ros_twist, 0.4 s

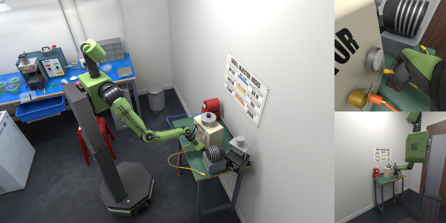R 522 -509 837, 52 9 -85, -17 -96 -21, 2, tips 17 34 106, 18 57 108, 6 45 63, -10 43 56. Base. Camera -265 -1254 2131, 42 63 -65, 79 -60 -7

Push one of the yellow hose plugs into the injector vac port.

twist: {linear: {x: 0.012, y: -0.002, z: 0.003}, angular: {x: 0.05, y: -0.05, z: -0.13}}
gripper: {position: 0.000}
thumb: {thumb_x: 0.003, thumb_y: 0.023, thumb_z: -0.020}
index: {index_x: 0.005, index_y: -0.023, index_z: -0.021}
middle: {middle_x: 0.000, middle_y: 0.003, middle_z: -0.003}
ring: {ring_x: 0.000, ring_y: 0.000, ring_z: -0.003}
cmd_vel: {linear: {x: 0.000, y: 0.000}, angular: {z: 0.000}}
